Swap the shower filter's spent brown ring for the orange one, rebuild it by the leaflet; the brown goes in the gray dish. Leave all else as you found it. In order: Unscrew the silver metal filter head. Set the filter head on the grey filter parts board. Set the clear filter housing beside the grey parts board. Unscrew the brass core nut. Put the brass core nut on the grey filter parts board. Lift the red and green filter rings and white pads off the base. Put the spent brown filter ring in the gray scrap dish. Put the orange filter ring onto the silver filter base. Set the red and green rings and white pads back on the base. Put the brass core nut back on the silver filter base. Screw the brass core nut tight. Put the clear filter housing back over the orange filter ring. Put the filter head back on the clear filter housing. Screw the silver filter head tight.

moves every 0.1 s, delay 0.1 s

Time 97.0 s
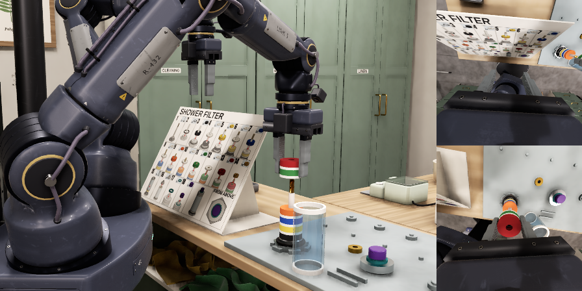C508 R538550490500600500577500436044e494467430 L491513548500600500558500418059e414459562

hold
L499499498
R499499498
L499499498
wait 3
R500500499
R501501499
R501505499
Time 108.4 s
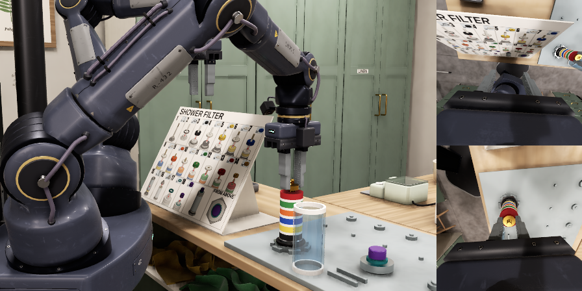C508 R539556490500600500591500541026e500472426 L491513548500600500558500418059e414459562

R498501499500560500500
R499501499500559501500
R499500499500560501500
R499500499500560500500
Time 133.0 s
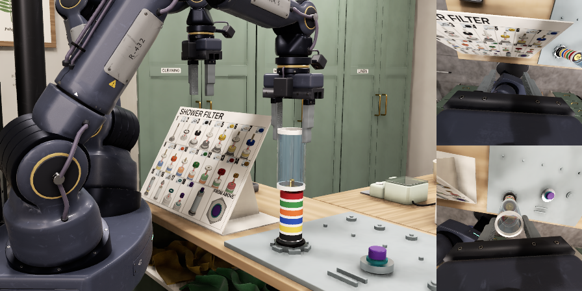C508 R538533490500600500577500437056e485460433 L491513548500600500558500418059e414459562

hold
R500500499
R501501499
R501505499
R499509499
R498507499
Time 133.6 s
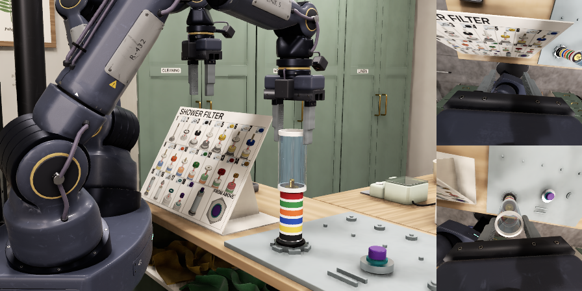C508 R539535490500600500577500437056e486461434 L491513548500600500558500418059e414459562

hold
hold
R499513499
R499527499
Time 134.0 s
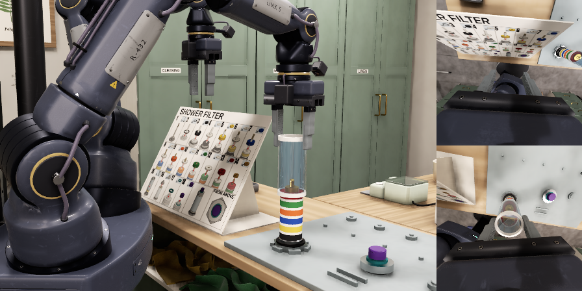C508 R539536490500600500577500436056e486461434 L491513548500600500558500418059e414459562

R499535499
R499536499
R499534499
R499529499
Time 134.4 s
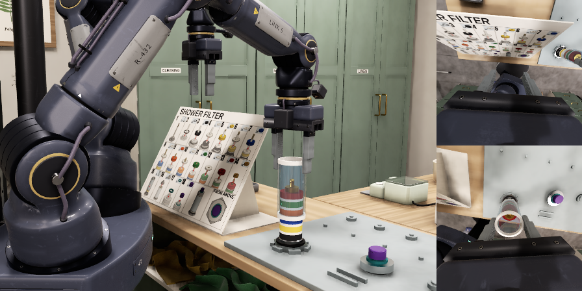C508 R539552490500600500577500437056e490464436 L491513548500600500558500418059e414459562

R499521499
R499512499
R499506499
hold
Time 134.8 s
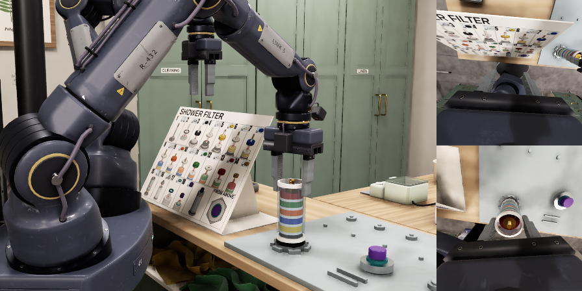C508 R539560490500600500577500437056e492466437 L491513548500600500558500418059e414459562

hold
R499500499500500500514
hold
hold
hold
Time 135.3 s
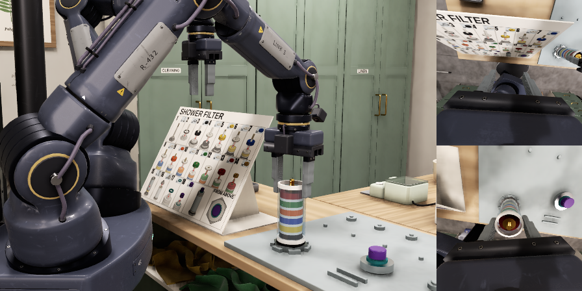C508 R539560490500600500577500437056e492466437 L491513548500600500558500418059e414459562

hold
R498500499
hold
hold
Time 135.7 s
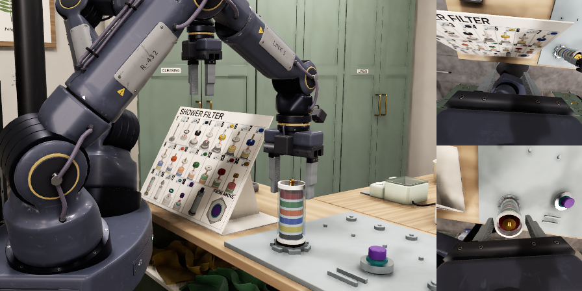C508 R539560490500600500577500437070e492466437 L491513548500600500558500418059e414459562

hold
R500483498500499500500
R502468496500496500500
R514468487500489500500
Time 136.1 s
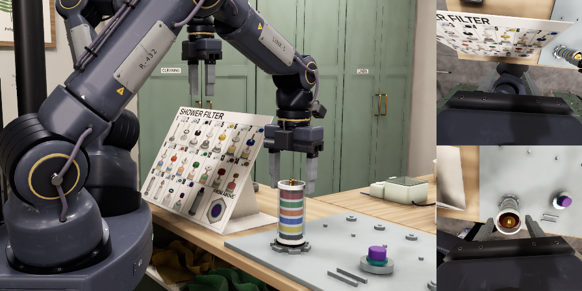C508 R539554490500600500579500439070e491464436 L491513548500600500558500418059e414459562

R527478477500483500505
R537490469500481500500
R540499466500480500500
R541504465500480499500
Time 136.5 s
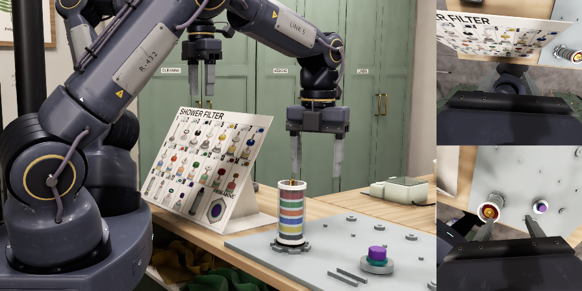C508 R554548478500600500592500462070e496468430 L491513548500600500558500418059e414459562

R540506466500480499500
R538514467500480500500
R535525470500480500500
R524537480500480499500
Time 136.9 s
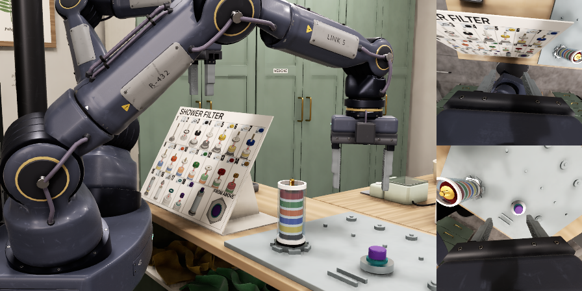C508 R571555465499600500600501490075e506478425 L491513548500600500558500418059e414459562

R512545489500480499500
R504544495500483499500
R500535499500487499500
R499520500500492499500
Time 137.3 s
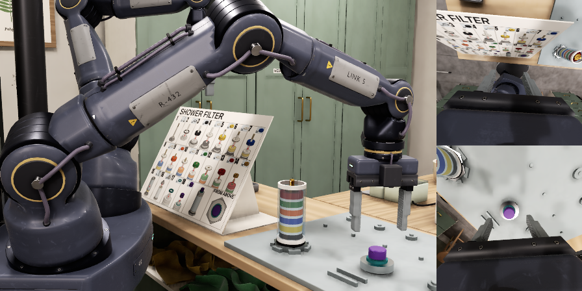C508 R574573462500600500599500516075e511487424 L491513548500600500558500418059e414459562

R499505500
hold
hold
hold
R499510499
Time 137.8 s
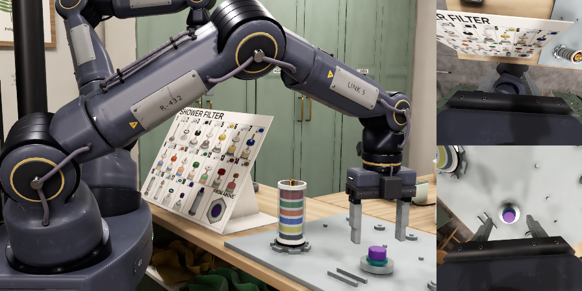C508 R574574462500600500598500518075e512487424 L491513548500600500558500418059e414459562

R499520499
R499523499
R499519499500500500500
R498515499
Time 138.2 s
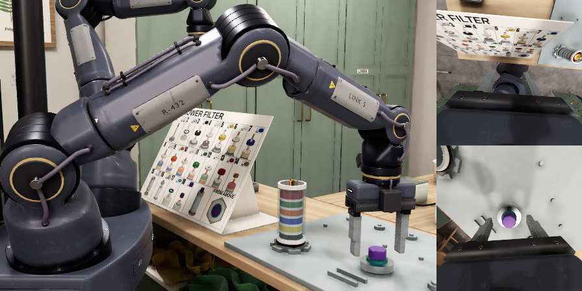C508 R574582462500600500598500518075e514491424 L491513548500600500558500418059e414459562

R499510499
R499505499
hold
hold
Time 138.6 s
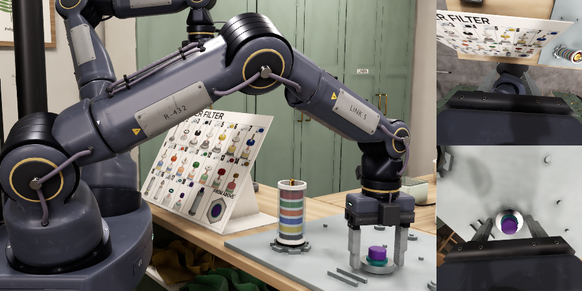C508 R574586462500600500598500518075e515492424 L491513548500600500558500418059e414459562

R499499500500500500460
R499499500500500500460
R499499499500500500460
R499499499
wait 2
R499500500500500500460
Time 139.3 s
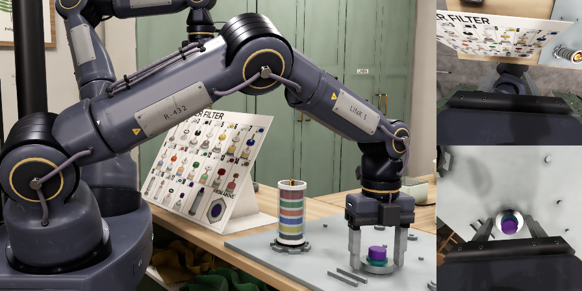C508 R574586462500600500598500518059e515492424 L491513548500600500558500418059e414459562

R499500500500500500490
R499500500500500500490
R499500499500500500490
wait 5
R499487500
R499474500
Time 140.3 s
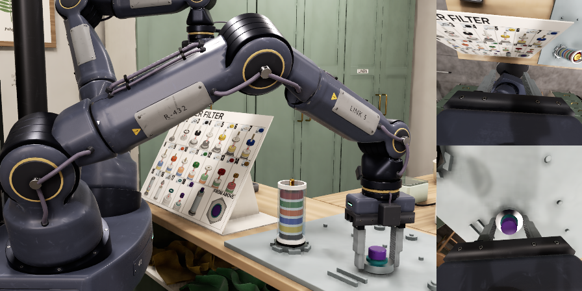C508 R574586462500600500598501518057e514492424 L491513548500600500558500418059e414459562

R499467500
R499471499
R499482499
hold
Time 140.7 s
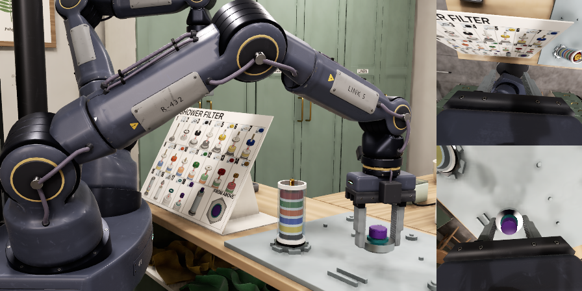C508 R574574462500600500598500518057e512487424 L491513548500600500558500418059e414459562

hold
hold
hold
R499482499
R499465500501497500500
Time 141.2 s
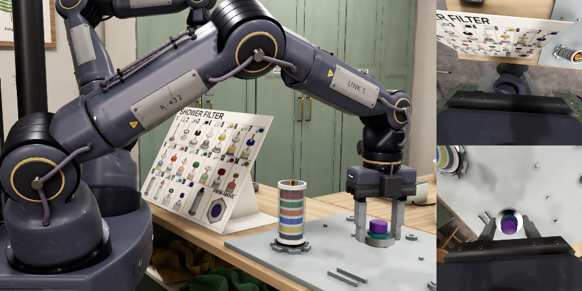C508 R574573462499600499598501518057e511486424 L491513548500600500558500418059e414459562

R497452502501480499500
R493452504500461500500
R485455510500450500500
R476464517500447500500
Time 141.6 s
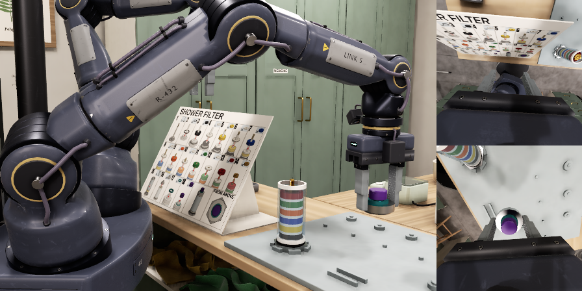C508 R572554464500600500584500553057e507480422 L491513548500600500558500418059e414459562

R468475524500445499500
R463485528500445499500e492490495
R461492529500445500500
R460495529500445500500
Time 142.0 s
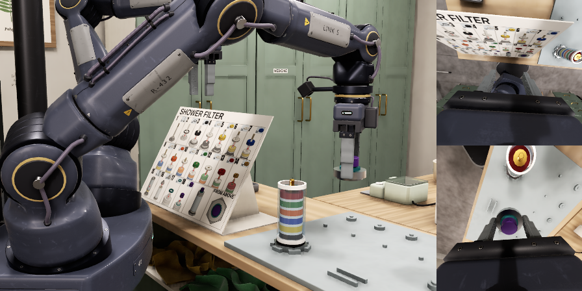C508 R559545474501600500520500598057e503475420 L491513548500600500558500418059e414459562

R459497531500444500500
R462499529500447500500
R470507522500452501500
R479515515500461501500
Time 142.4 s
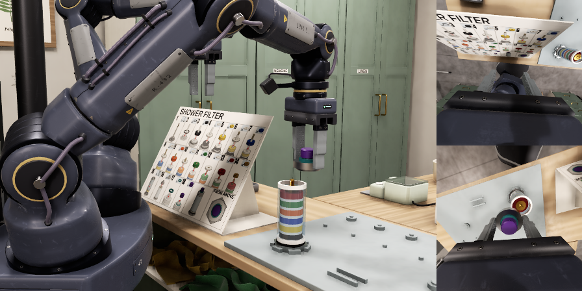C508 R542544487501600500443500582057e502474421 L491513548500600500558500418059e414459562

R489513507501477500500
R496504501501492500500
hold
R499499499
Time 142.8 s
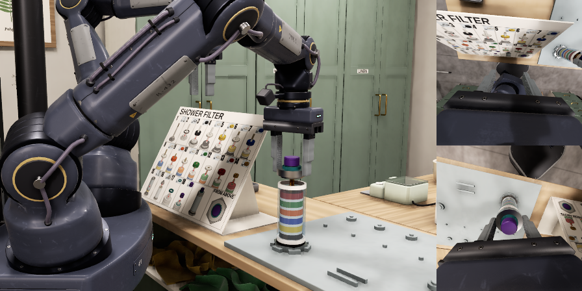C508 R539549490500600500422500562057e503475421 L491513548500600500558500418059e414459562

hold
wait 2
R499499500
R500500500
R500504500
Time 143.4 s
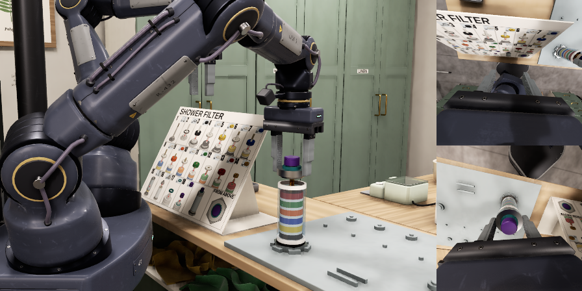C508 R539549490500600500422500562057e504476421 L491513548500600500558500418059e414459562

R499507499
R498507499
R499506499
hold
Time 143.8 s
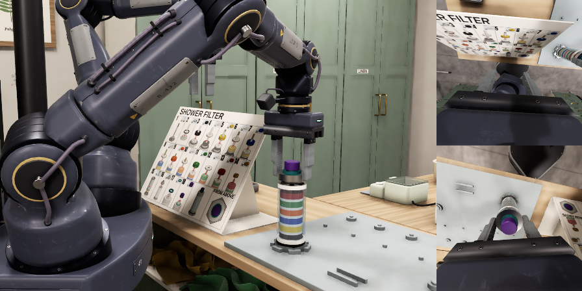C508 R539552490500600500422500562057e504477421 L491513548500600500558500418059e414459562

hold
hold
R499501499500524500500
R499501499500549500500
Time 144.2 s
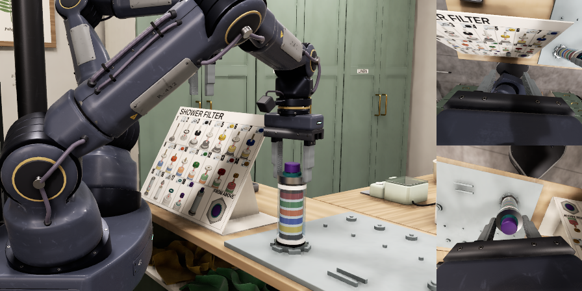C508 R539552490500600500424500565057e504476422 L491513548500600500558500418059e414459562

R499501499500560500500
R499501499500560500500
R499501499500561500500
R499501499500561500500
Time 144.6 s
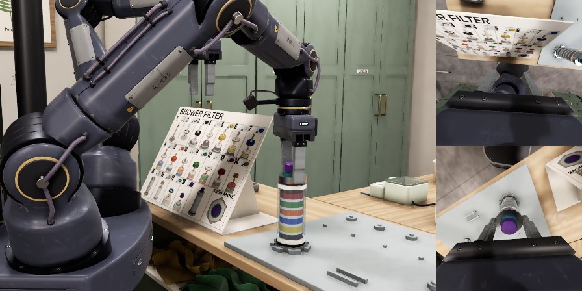C508 R539552490500600500500500600057e500471426 L491513548500600500558500418059e414459562

R499501499501562500500
R499501499501562500500
R499501500500561500500
R499501500500561500500
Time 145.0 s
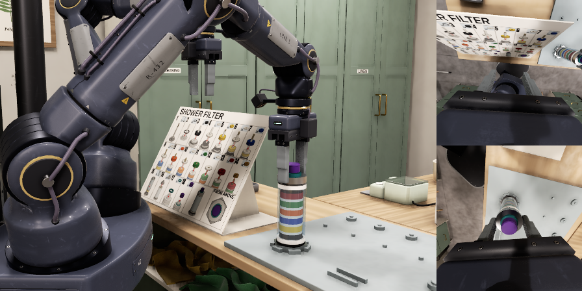C508 R539552490500600500578500563057e495467431 L491513548500600500558500418059e414459562

R499500499501560500500
R499500499501561500500
R499500500500559500500
R499500499500559500500
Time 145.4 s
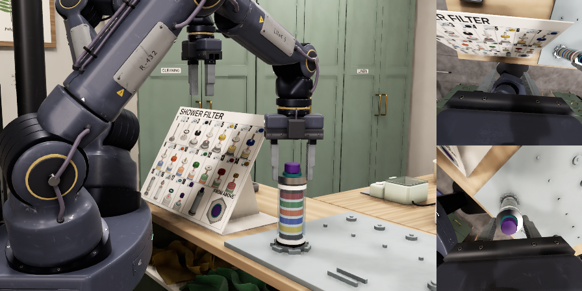C508 R539552490500600500598500480057e491464435 L491513548500600500558500418059e414459562

R499500499500559500500
R499500499500558500500
R499500499500559500500
R499500499500559500500
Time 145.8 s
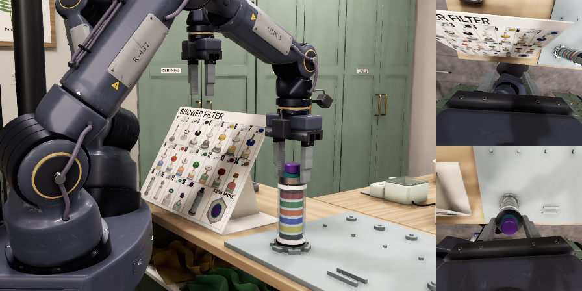C508 R539552490500600500548500412057e486462441 L491513548500600500558500418059e414459562

R499500499501559500500
R499500499501559500500
R499499500500558500500
R499499500501560500500
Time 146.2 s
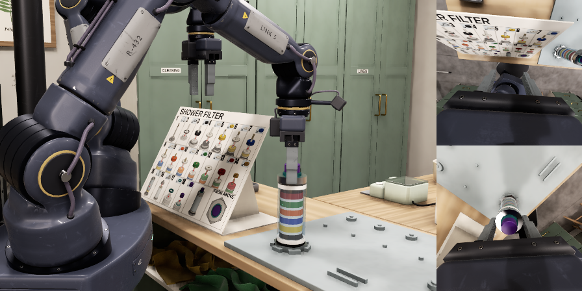C508 R539552490500600500464500407057e481461447 L491513548500600500558500418059e414459562

R499499499501559500500
R499499499501559500500
R499499499501558500500
R499499499500559500500
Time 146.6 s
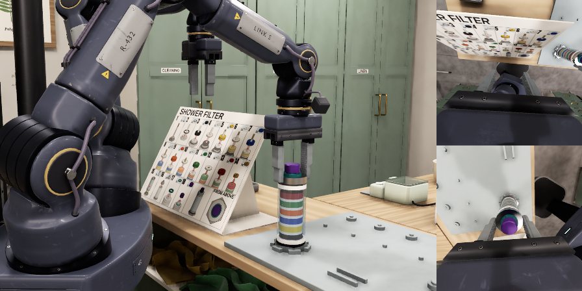C508 R539552490500600500405500468057e477461454 L491513548500600500558500418059e414459562

R499499499500559500500
R499499499500559500500
R499499499500558500500
R499499499500556500514
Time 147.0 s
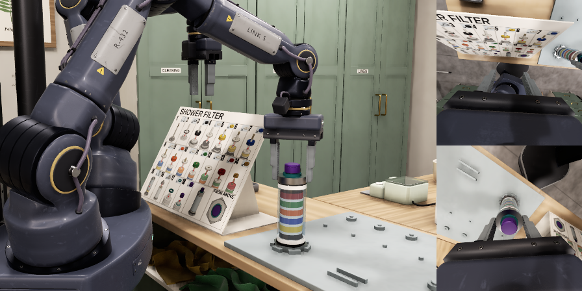C508 R539553490500600500414500552057e473463462 L491513548500600500558500418059e414459562

R499499499500535500513
R499499499500513500500
hold
R499499499
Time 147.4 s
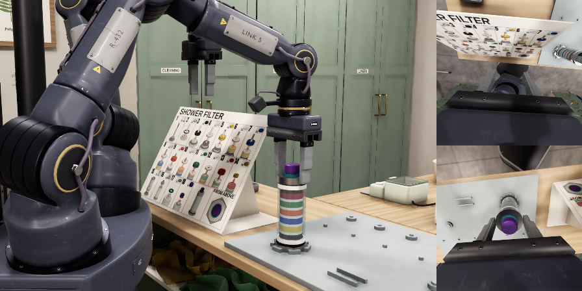C508 R539552490500600500444500583070e471464465 L491513548500600500558500418059e414459562

hold
R499499499500496500500
R499500499500476500500
R499500499500453499500
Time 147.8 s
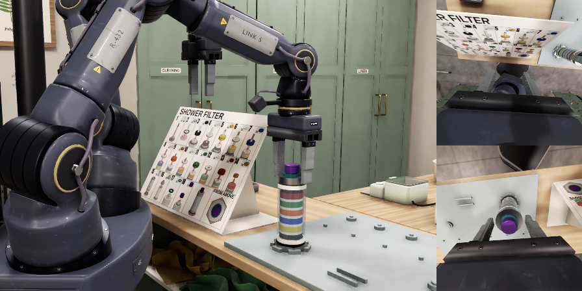C508 R539552490500600500438500579070e472463463 L491513548500600500558500418059e414459562

R499499498500443499500
R498499499500441500500
R499499499500441500500
R499499499500441500500
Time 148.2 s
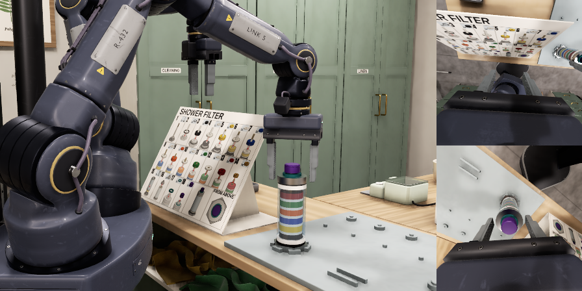C508 R539553490500600500400500507070e476462455 L491513548500600500558500418059e414459562

R499499499500441500500
R499499499500442500500
R499499498500441500500
R498500499500440500500
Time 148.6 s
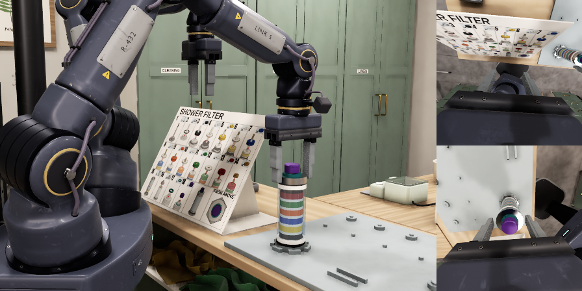C508 R539552490500600500431500428070e481461448 L491513548500600500558500418059e414459562

R498499499500441500500
R499499499500441500500
R499499499500441500500
R499500499500440500500
